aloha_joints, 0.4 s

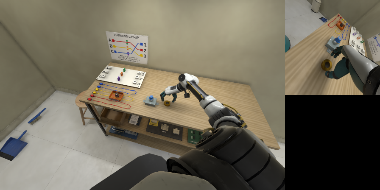R joints 8 51 76 83 -70 -63, 415 -485 49, 0 1 -100, 70 72 1, 60, tips 15 10 125, 23 84 125, 6 84 125, -10 40 66, -21 39 60. Torso joints 433. Base. Head -31 48. Camera 60 -47 713, 56 -34 -75, -52 -85 0
[0.143, 0.888, 1.327, 1.448, -1.220, -1.097, 0.62, 0.015, 0.010, 0.125, 0.023, 0.084, 0.125, 0.006, 0.084, 0.125, -0.010, 0.040, 0.066, -0.021, 0.039, 0.060, 0.433, 0.000, 0.000, 0.000, -0.546, 0.845]

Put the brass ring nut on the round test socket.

[0.176, 0.829, 1.245, 1.396, -1.219, -1.160, 0.52, 0.015, 0.014, 0.125, 0.023, 0.081, 0.125, 0.006, 0.082, 0.125, -0.010, 0.041, 0.066, -0.021, 0.039, 0.058, 0.433, 0.000, 0.000, 0.000, -0.544, 0.846]
